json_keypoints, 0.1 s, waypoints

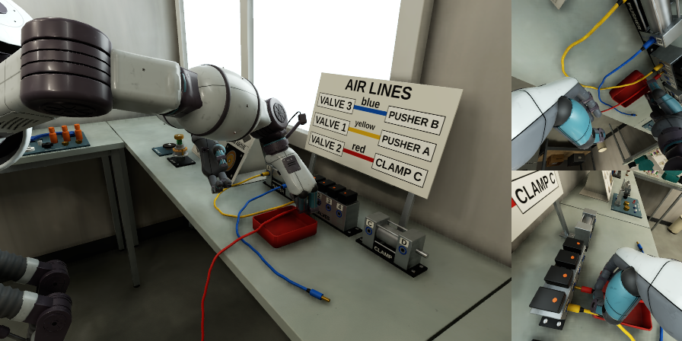R 774 -575 905, 29 19 -94, -12 -96 -24, 0, tips 24 48 134, 27 67 136, 9 56 78. L 612 -444 988, -19 -98 3, 1 2 100, 25, tips 21 -35 153, 30 -81 155, 6 -81 155. Camera 280 -1184 1320, 47 80 -37, 86 -50 0
{"right": {"points": [738.9, -598.1, 1017.7, 774.8, -565.1, 907.6, 772.5, -584.4, 902.9], "thumb": [24.3, 48.4, 134.4], "index": [27.4, 66.7, 136.3], "middle": [8.8, 56.2, 78.1]}, "left": {"points": [635.0, -326.4, 985.0, 612.4, -443.6, 1010.6, 612.0, -444.7, 965.6], "thumb": [21.3, -35.3, 153.1], "index": [29.6, -80.9, 154.5], "middle": [6.1, -80.5, 154.5]}}

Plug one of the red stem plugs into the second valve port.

{"right": {"points": [744.3, -598.0, 1017.8, 780.5, -565.0, 907.8, 778.2, -584.3, 903.1], "thumb": [25.4, 59.4, 128.3], "index": [29.4, 56.6, 130.2], "middle": [8.8, 56.5, 78.1]}, "left": {"points": [636.7, -325.9, 985.6, 613.0, -443.0, 1010.9, 612.9, -444.0, 965.3], "index": [29.6, -81.1, 154.6]}}
